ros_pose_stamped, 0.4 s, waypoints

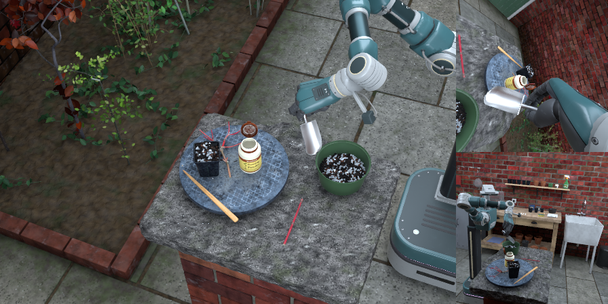R 418 -459 206, -28 -36 -89, 65 -75 10, 5, tips 15 36 124, 23 55 126, 6 56 125, -10 43 56, -22 42 51. Camera 1463 -123 1416, -55 -30 -78, -40 91 -7
pose: {position: {x: 0.4178, y: -0.4586, z: 0.2063}, orientation: {x: 0.914, y: 0.331, z: -0.198, w: 0.124}}
gripper: {position: 0.0053}
thumb: {thumb_x: 0.0152, thumb_y: 0.0356, thumb_z: 0.1240}
index: {index_x: 0.0233, index_y: 0.0554, index_z: 0.1259}
middle: {middle_x: 0.0059, middle_y: 0.0564, middle_z: 0.1251}
ring: {ring_x: -0.0100, ring_y: 0.0432, ring_z: 0.0556}
little: {little_x: -0.0218, little_y: 0.0417, little_z: 0.0509}

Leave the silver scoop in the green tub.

pose: {position: {x: 0.3781, y: -0.3807, z: 0.1703}, orientation: {x: 0.928, y: 0.296, z: -0.197, w: 0.110}}
gripper: {position: 0.0000}
thumb: {thumb_x: 0.0173, thumb_y: 0.0518, thumb_z: 0.1181}
index: {index_x: 0.0213, index_y: 0.0450, index_z: 0.1220}
middle: {middle_x: 0.0055, middle_y: 0.0491, middle_z: 0.1217}
ring: {ring_x: -0.0102, ring_y: 0.0434, ring_z: 0.0555}
little: {little_x: -0.0213, little_y: 0.0413, little_z: 0.0518}
